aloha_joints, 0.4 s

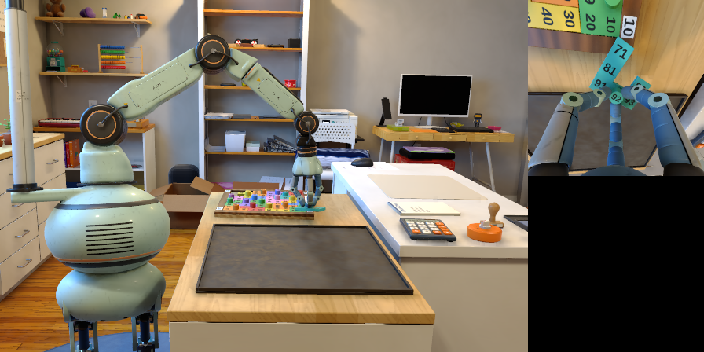R joints 99 52 81 11 46 28, -141 -602 795, -5 -5 -100, -69 -72 7, 16, tips 0 -16 147, 15 9 147, -13 7 146. Torso joints 190. Base. Camera -1521 -6 1197, 93 -30 -21, -30 -95 2
[1.722, 0.904, 1.417, 0.191, 0.802, 0.488, 0.12, 0.000, -0.016, 0.147, 0.015, 0.009, 0.147, -0.013, 0.007, 0.146, 0.190, 0.000, 0.000, 0.000]

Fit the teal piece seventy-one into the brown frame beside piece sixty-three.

[1.564, 0.793, 1.587, 0.180, 0.738, 0.922, 0.01, 0.000, -0.011, 0.145, 0.008, 0.004, 0.144, -0.008, 0.005, 0.144, 0.191, 0.000, 0.000, 0.000]
